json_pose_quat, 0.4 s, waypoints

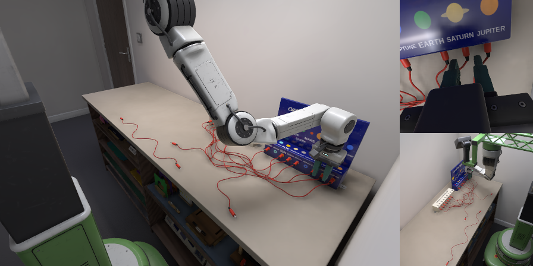R 699 -392 61, 5 0 -100, 0 -100 0, 25. Base. Camera -31 -548 576, 57 66 -50, 76 -65 0
{"arm": {"position": [0.699, -0.392, 0.061], "rotation": [0.002, 1.000, -0.001, 0.027], "gripper": 0.025}, "base": [0.000, 0.000, 0.000]}

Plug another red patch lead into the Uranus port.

{"arm": {"position": [0.595, -0.276, 0.080], "rotation": [0.004, 0.975, -0.219, 0.018]}}
